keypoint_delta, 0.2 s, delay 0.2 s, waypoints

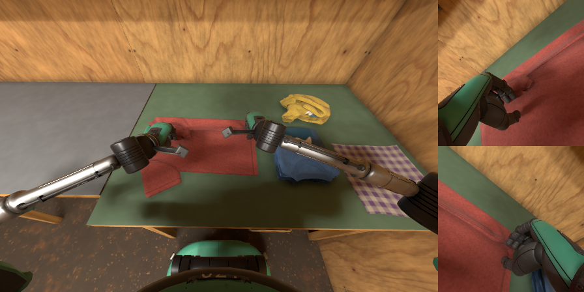R 114 417 384, 1 96 29, 5 -29 95, 23, tips 15 28 124, 21 66 125, 4 66 125, -13 67 121, -28 68 109. L -170 414 329, 0 96 29, -2 29 -96, 23, tips 15 -28 124, 21 -66 126, 4 -66 125, -12 -66 122, -28 -68 109. Base. Head 0 43. Camera 1245, 0 80 60, 100 0 0

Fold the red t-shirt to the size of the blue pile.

R506472494496502477493507487t500499500i500501500m500500499r500500500l499499501 L494475495500500486500508479t500500500i500500500m500499500r500500500 B500500501 E499500
